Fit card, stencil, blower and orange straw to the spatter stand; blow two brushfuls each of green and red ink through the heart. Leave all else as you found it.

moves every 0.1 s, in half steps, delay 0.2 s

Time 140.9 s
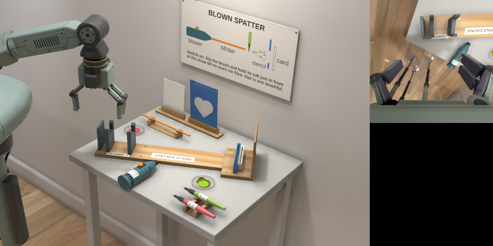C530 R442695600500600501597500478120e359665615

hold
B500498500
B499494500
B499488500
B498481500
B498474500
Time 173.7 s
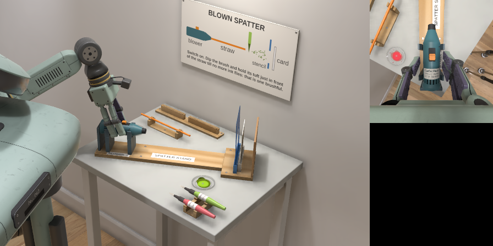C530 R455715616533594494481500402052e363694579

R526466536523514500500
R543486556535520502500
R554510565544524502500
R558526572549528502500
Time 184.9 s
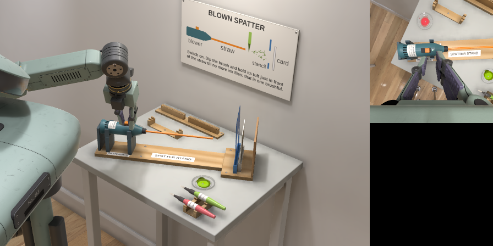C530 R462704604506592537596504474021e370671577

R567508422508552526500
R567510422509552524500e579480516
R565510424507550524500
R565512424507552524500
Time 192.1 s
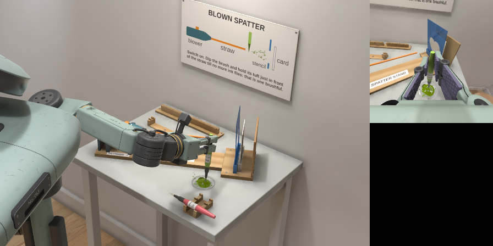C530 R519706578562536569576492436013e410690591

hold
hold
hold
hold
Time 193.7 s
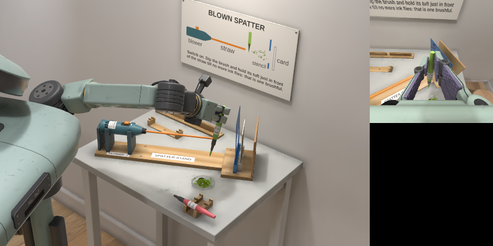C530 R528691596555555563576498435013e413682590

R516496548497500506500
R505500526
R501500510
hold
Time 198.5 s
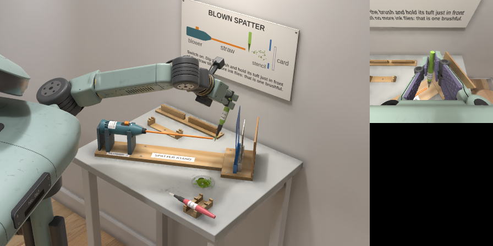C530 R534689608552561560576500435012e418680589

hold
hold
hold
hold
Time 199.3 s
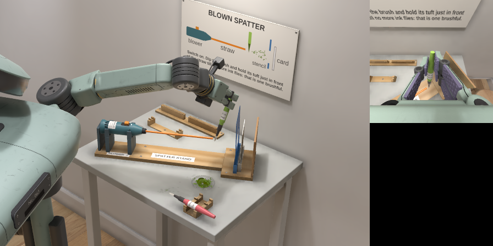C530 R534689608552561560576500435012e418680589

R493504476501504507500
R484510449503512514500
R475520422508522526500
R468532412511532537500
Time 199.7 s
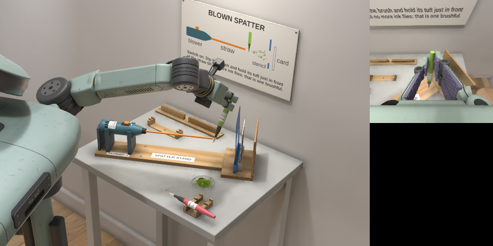C530 R533689605551562559574502433012e418679589

R468538406512536544500
R468540406512538547500
R471542406512540550500
R474544406512540550500
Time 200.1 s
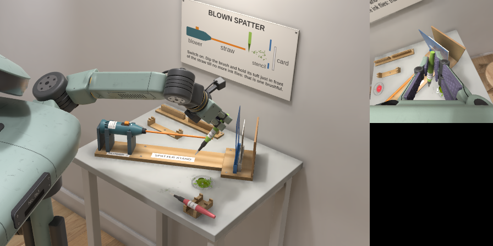C530 R527695587547570554554525420012e416675587

R478544410512538547500
R483546416510538545500
R489550419512538547500
R495552419512540547500
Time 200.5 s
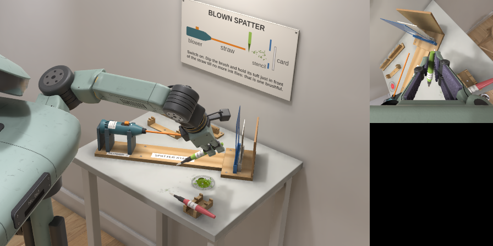C530 R521705568536580549518546413012e422669584

R500554425512538547500
R506556431510538545500
R515558441510536543500e583510471
R521556452509532536500
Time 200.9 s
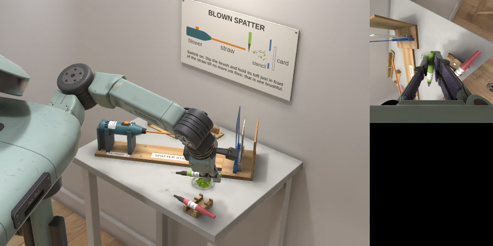C530 R520714554523584548482553417012e435665580

R516548471507522524500
R509538486503510511500
R503530497500504503500
R500526500
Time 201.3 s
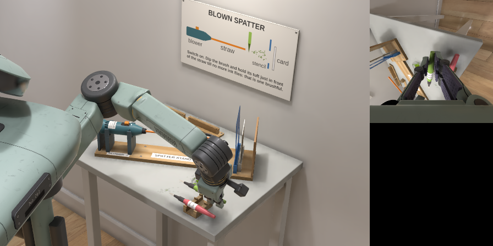C530 R524727543511585551450549429012e450667574

R500516500500500500500
hold
hold
hold
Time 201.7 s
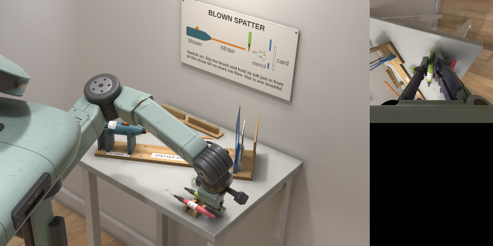C530 R524731543511586551449549429013e451670574

R500500500500500500510
R500500500500500500508
hold
hold
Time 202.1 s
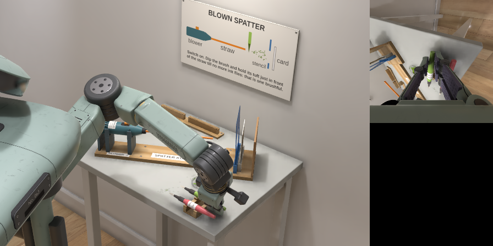C530 R524731543511586551449549429013e452670574

hold
hold
R496476487
R489452471
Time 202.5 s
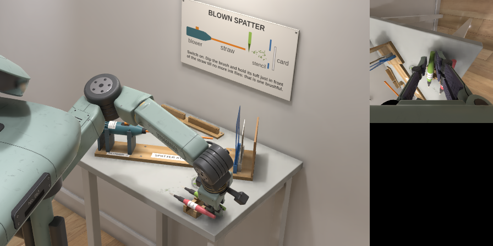C530 R524731543511586551449549429021e452670574

R478440454
R469450447501498501500
R466474450
R470504460
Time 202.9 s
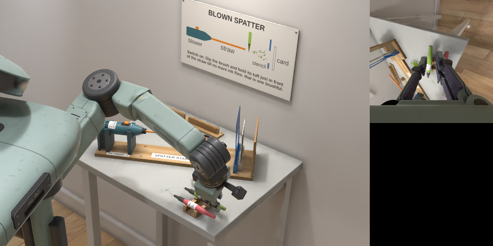C530 R521722536511586551449549429021e452665572

R483526483
R496532504
R501522510
hold
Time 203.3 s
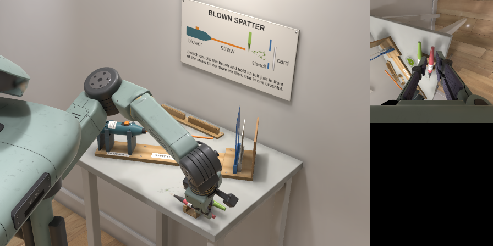C530 R516723530510585551449549429021e453663569

hold
hold
R503514509501500501500
R504526518
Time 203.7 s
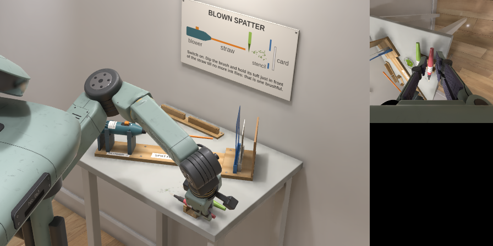C530 R516725531510585551449549429021e453664570

R504530521
R502528517
R503516509
hold
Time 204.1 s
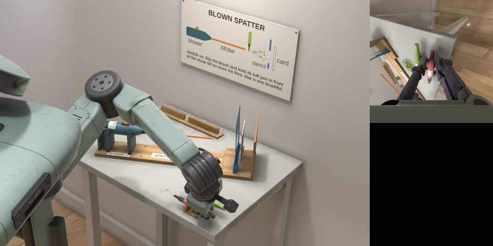C530 R516729534510585552449549429021e453666571

hold
R500500500499500501488
hold
hold
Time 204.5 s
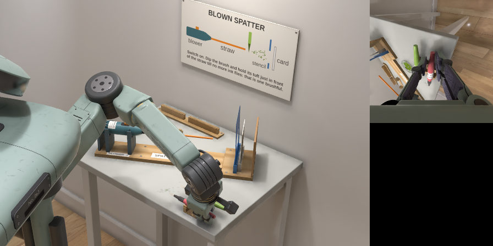C530 R517731535510585552449549429021e453667572

hold
hold
hold
R500500500500500500495
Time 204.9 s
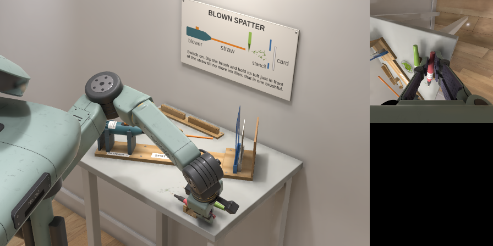C530 R517731535509585551449548429013e453667572

R500500500500500500504
hold
hold
hold
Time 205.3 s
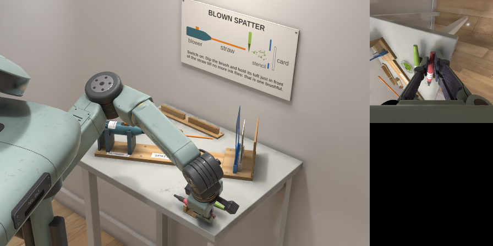C530 R517731535509585551449548429012e453667572

hold
R498474504e491494503
R500446511500500497500e482484504
R501432538499496493500
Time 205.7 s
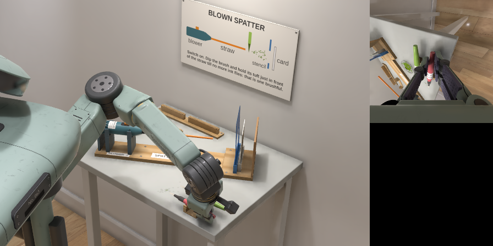C530 R517731535509585551449548429012e453667572

R501432568499492487500
R498432590498490483500
R495432602496488479500
R491436606495486474500
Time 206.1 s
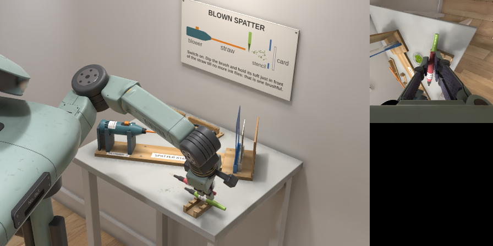C530 R517719543512585551453550427012e445664575

R484440607496484473500e407514531
R478442610495482469500
R472448610494480467500
R467454612494478465500
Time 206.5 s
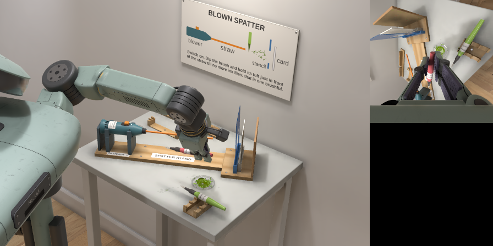C530 R514703567523584549472554421012e425664582

R461460612494476462500
R455468609492476460500
R448472611492474457500
R441480606492474455500e404574504
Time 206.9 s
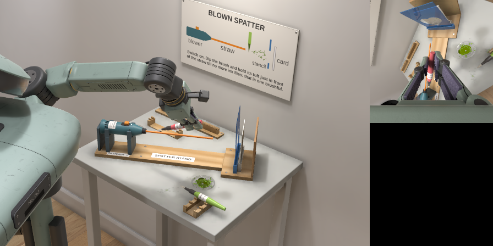C530 R507694591537579549500553415012e404670586

R437486605493472452500e407584498
R431492605491470450500e410594492
R430496600490470452500e420592486
R426502599490470449500
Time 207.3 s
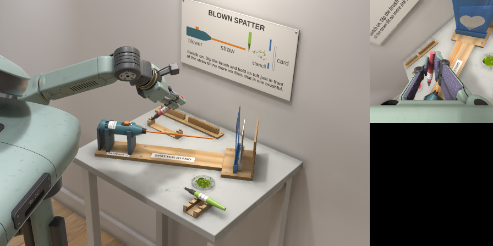C530 R495690613552567553533542415012e383685587

R423508593491470450500
R420512590490470449500
R423516582490470452500
R432528571492474457500
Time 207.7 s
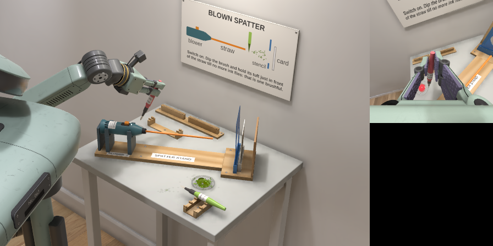C530 R479691634561551561562518423012e368705583

R448538553495480469500
R470546532496488482500
R487546512497494491500
R497532503
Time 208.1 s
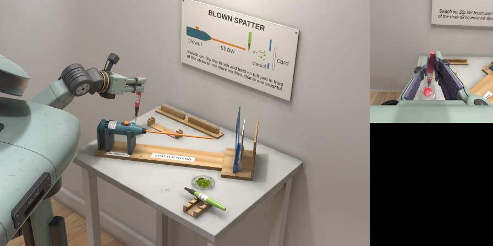C530 R466697647562537569575494434012e361725576

hold
hold
hold
R501508501
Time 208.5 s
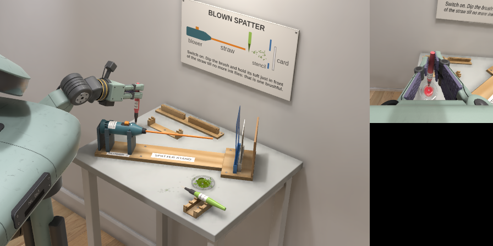C530 R465702648562536569576492436012e360732573

R503516503
R501520501
R500514500
R500508500499500501500
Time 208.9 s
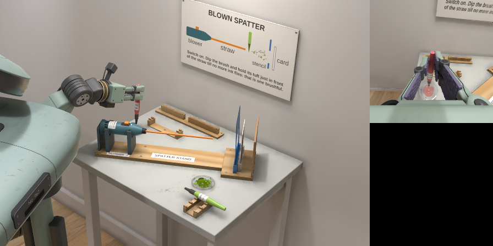C530 R466704648562536569576492436012e361733573

R500502500
hold
hold
hold
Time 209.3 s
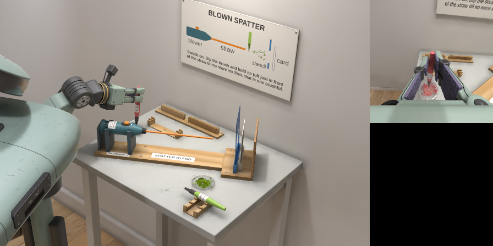C530 R466706648562537569576493436012e361734572

hold
hold
R506480494
R514458486499500501500
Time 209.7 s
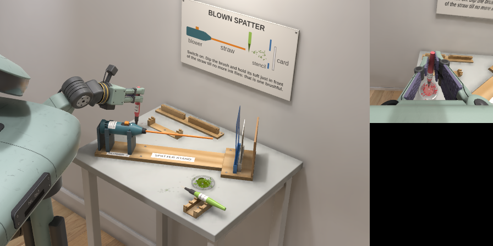C530 R465706648562537569576493436012e361734572

R535444464496500507500
R553442446493502510500
R572440431493502513500
R579442427493500513500
